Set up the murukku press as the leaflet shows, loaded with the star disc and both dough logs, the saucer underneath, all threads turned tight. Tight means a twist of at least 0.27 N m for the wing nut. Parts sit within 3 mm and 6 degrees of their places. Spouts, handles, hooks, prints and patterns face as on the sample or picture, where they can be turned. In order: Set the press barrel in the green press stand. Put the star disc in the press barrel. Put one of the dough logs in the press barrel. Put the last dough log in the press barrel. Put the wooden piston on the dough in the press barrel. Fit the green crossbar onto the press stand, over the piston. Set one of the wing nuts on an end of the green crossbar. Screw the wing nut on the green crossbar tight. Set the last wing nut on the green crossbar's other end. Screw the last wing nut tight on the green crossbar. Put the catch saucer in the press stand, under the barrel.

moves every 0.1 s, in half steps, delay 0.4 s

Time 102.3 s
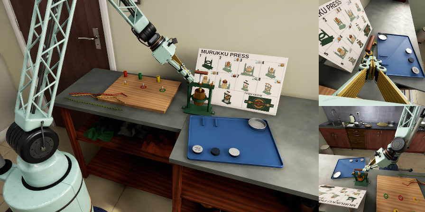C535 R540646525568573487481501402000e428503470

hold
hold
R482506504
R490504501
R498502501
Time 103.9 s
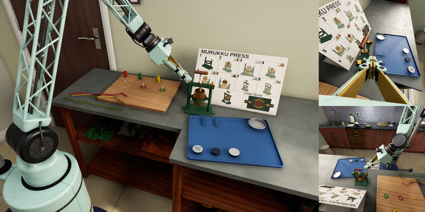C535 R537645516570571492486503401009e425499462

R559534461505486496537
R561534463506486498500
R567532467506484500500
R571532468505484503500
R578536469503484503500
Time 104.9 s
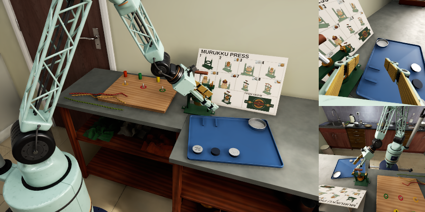C535 R568665494573567516510512401096e454508450

R606532483486488528500
R604534484484488529500
R600534490485488524500
R585534490488490515500
R567530492490496508500
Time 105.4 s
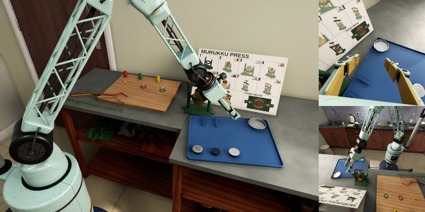C535 R594674487556580520522508403096e475520444

R545524495492498501500
R525518500495500497500
R511512501
R507508502
R503506501
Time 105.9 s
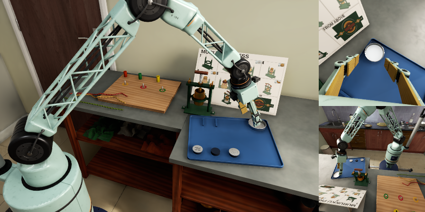C535 R616683483538592513529502404096e493537446

R501502502499500498500
hold
hold
R500514500
R500528500
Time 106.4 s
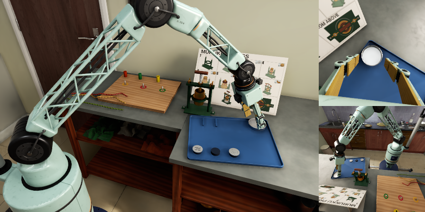C535 R619686483539591512529500404096e495538446

R502534499
R500526500
R500518500
R500512500
hold
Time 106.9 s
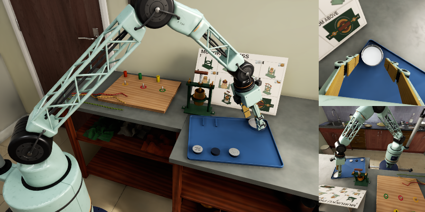C535 R619690484539591511529499404096e497540447

hold
R500502500500500500481
hold
hold
hold
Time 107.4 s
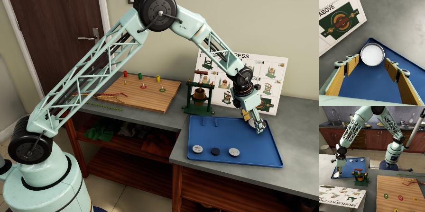C535 R619693484539591511529500404096e498542447

hold
hold
hold
hold
R494486500500498500500
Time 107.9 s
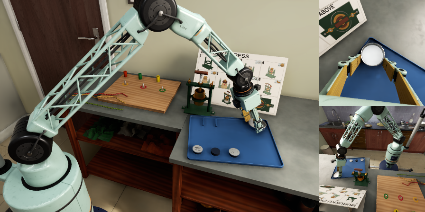C535 R619693484539591511529500404084e498542447

R484474501499494503500
R455464505497486505500
R429470509498476507500
R407480512499468509500
R397494514499464511500
R393504513499462511500
R393502513499462509500
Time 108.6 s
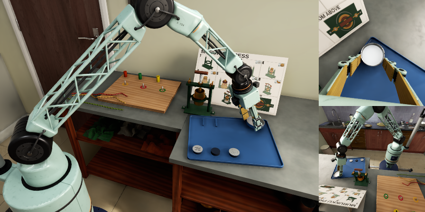C535 R613688484537592513536499407084e492535446

R394502512501462508500
R393504513503462508500
R393502513504462505500
R393502515505460503500
R394504517504460501500
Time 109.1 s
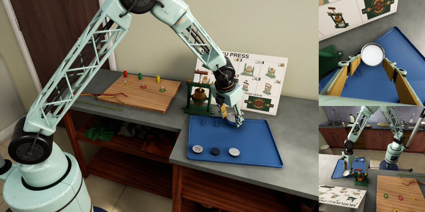C535 R585687488528594522564499423084e481524444

R398506524504462501500
R413506542504466499500
R436510560504470499500
R472512573503480501500
R500512576503490501500
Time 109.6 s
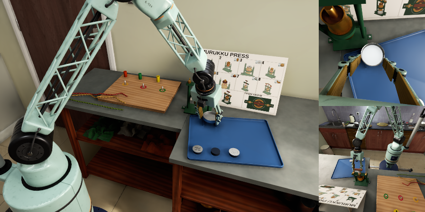C535 R558688492519593532586500449084e471516442

R516510566
R518508553
R515504537
R509504527
R507500515
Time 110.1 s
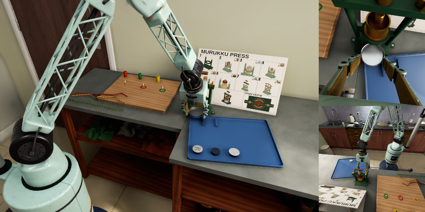C535 R548690508514592536594500466084e471519451

R505500509
hold
hold
hold
R501500504502500499500
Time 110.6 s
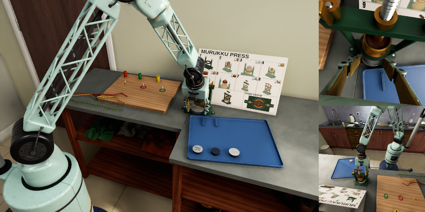C535 R551691516514592537594499465084e472521454

R503502509
R503506509
R502506506
R501504504502500499500
hold
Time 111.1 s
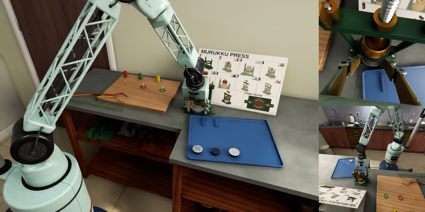C535 R551691517515591538594499465084e473521455

hold
hold
hold
hold
R499502503500500500510
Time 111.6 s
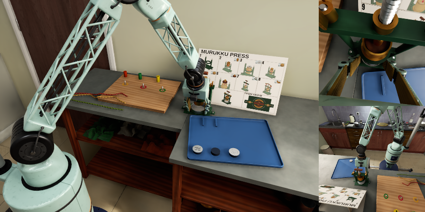C535 R551692518515591539594500466084e474522455

R499502503500500500507
hold
hold
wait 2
R495494485
R489486466
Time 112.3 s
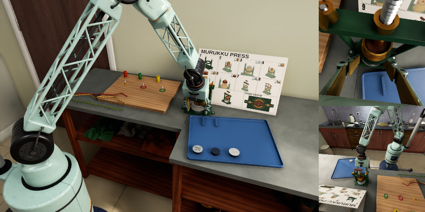C535 R551693518515591539594500466091e474522455

R480466441
R476448428
R475422431499500503500
R479412444
R484420459
